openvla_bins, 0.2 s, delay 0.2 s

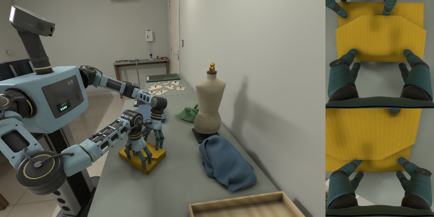R -110 239 692, 6 89 45, 80 23 -56, 78, tips 18 -47 132, 19 47 131, -19 48 131, -19 -48 131. L -65 186 799, -20 97 9, -80 -22 56, 99, tips 19 59 132, 19 -56 133, -19 -56 133, -19 56 133. Base. Camera 564, -6 -89 -45

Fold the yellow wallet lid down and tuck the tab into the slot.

128 128 128 128 128 128 179 128 128 127 128 128 128 128 128 128 128 128 128 128 128 128 128 128 128 239 128 128 128 128 128 128 128 127 127 128 129 127 128 128 128
